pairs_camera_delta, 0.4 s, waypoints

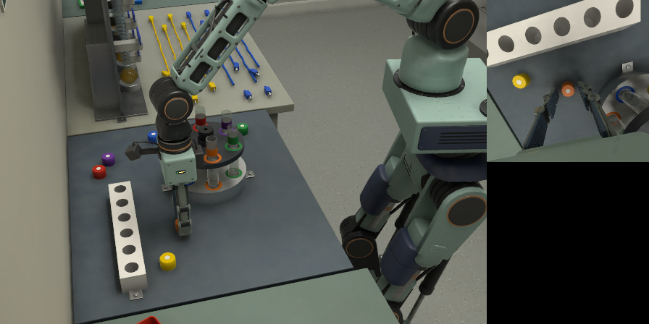R -127 114 1226, 1 80 59, -26 -57 78, 47. Camera 853, -1 -80 -59

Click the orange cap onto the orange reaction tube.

position x=+0 y=+0 z=+0 rotation rx=+0.0 ry=-0.1 rz=+0.1 grip=-40
